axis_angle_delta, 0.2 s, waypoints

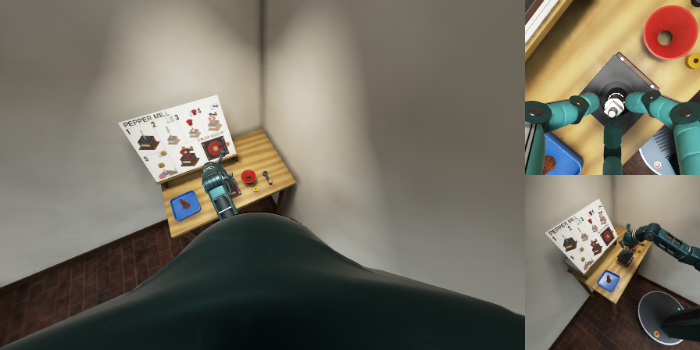R 513 153 152, 33 -8 -94, -81 -54 -24, 29, tips 0 -24 152, 20 12 152, -18 11 152. Base. Camera 97 -6 874, 50 -4 -87, -8 -100 0

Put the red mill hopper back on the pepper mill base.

position: 0.1 -0.2 2.3; rotation: -0.04 1.00 -0.08 0.3; gripper: 6.2; thumb: 0.0 -1.8 0.0; index: 1.6 0.9 0.0; middle: -1.7 1.0 0.0
base: 0.0 0.0 0.0
